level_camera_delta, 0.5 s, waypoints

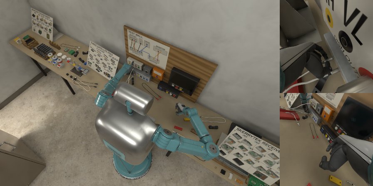R 318 1238 606, -26 96 1, 3 0 100, 11, tips 18 29 107, 17 66 108, 7 43 74. L -86 1376 1118, 56 83 8, 76 -47 -44, 0, tips 18 -35 106, 21 -56 107, 7 -45 63. Base. Camera 1418, 0 84 54, 100 -1 0

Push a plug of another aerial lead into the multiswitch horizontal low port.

R500500500500500500501t500500500i500500500m500501500 L503493503501502500499t504484491i502516489m500500500 B500500500
